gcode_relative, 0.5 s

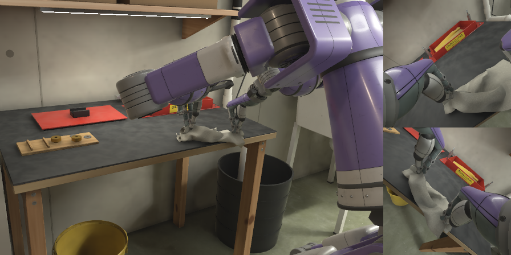R 440 -42 31, 0 0 -100, 99 14 0, 0, tips 13 41 124, 23 42 123, 2 51 125, -10 43 56. L 508 101 49, 5 0 -100, -100 8 -5, 0, tips 15 -34 125, 22 -46 124, 8 -47 125, -10 -43 56. Base. Camera -403 722 433, 77 -54 -34, -55 -83 7

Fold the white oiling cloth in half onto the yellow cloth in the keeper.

T1 G91 G1 X16.0 Y0.1 Z-4.8
